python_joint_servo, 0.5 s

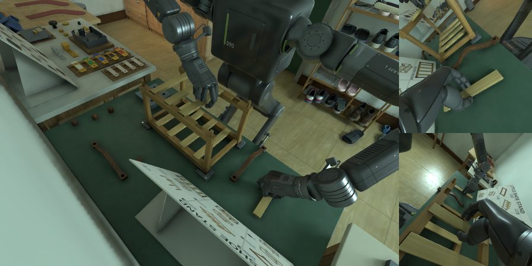R joints 128 22 -120 124 110 -24 -2, 306 42 205, 1 0 -100, 1 100 0, 36, tips 15 22 125, 24 72 126, 6 72 125, -10 40 66, -21 39 59. L joints 34 87 -59 106 121 -53 -87, 307 372 16, 0 0 -100, -10 100 0, 22, tips 15 -27 124, 24 -64 126, 7 -64 125, -9 -40 61, -21 -40 55. Torso joints 259. Base. Camera 712 376 635, -51 -42 -75, -69 72 7
right.servo_j([2.234, 0.389, -2.102, 2.171, 1.928, -0.414, -0.031])
right.gripper.move(0.036)
right.move_thumb(0.015, 0.022, 0.125)
right.move_index(0.024, 0.072, 0.126)
right.move_middle(0.006, 0.072, 0.125)
right.move_ring(-0.010, 0.040, 0.066)
right.move_little(-0.021, 0.039, 0.059)
left.servo_j([0.587, 1.527, -1.029, 1.850, 2.113, -0.925, -1.524])
left.gripper.move(0.022)
left.move_thumb(0.015, -0.027, 0.124)
left.move_index(0.024, -0.064, 0.126)
left.move_middle(0.007, -0.064, 0.125)
left.move_ring(-0.009, -0.040, 0.061)
left.move_little(-0.021, -0.040, 0.055)
torso.move(0.259)
base.move(0.000, 0.000, 0.000)

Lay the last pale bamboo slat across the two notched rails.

right.servo_j([2.281, 0.442, -2.087, 2.140, 1.968, -0.473, 0.015])
right.gripper.move(0.028)
right.move_thumb(0.015, 0.025, 0.125)
right.move_index(0.024, 0.069, 0.126)
right.move_middle(0.006, 0.069, 0.125)
right.move_ring(-0.010, 0.041, 0.066)
right.move_little(-0.021, 0.039, 0.061)
left.servo_j([0.629, 1.566, -0.982, 1.937, 2.080, -0.969, -1.404])
left.gripper.move(0.007)
left.move_thumb(0.016, -0.037, 0.122)
left.move_index(0.023, -0.058, 0.124)
left.move_middle(0.006, -0.059, 0.123)
left.move_ring(-0.009, -0.041, 0.057)
left.move_little(-0.021, -0.041, 0.052)
